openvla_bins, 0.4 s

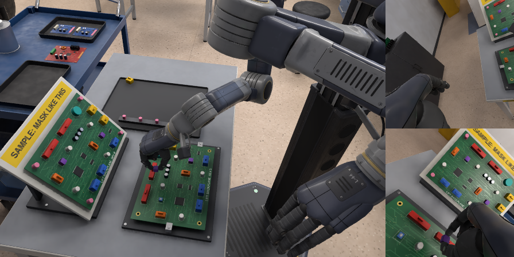R -105 108 839, -3 71 71, -100 -7 2, 4, tips 15 33 124, 16 60 125, 6 44 72, -10 40 65, -21 39 58. L 184 154 485, -3 71 70, 94 -21 26, 96, tips 15 12 123, 21 -106 124, 4 -106 125, -13 -107 122, -28 -104 102. Base. Camera 751, 4 -71 -70

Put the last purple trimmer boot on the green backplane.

140 175 100 128 138 137 3 128 128 128 128 128 128 128 128 128 128 128 128 128 128 128 128 128 128 128 128 128 255 128 128 128 128 128 128 128 128 128 128 128 128 128 128 128 128 128 128
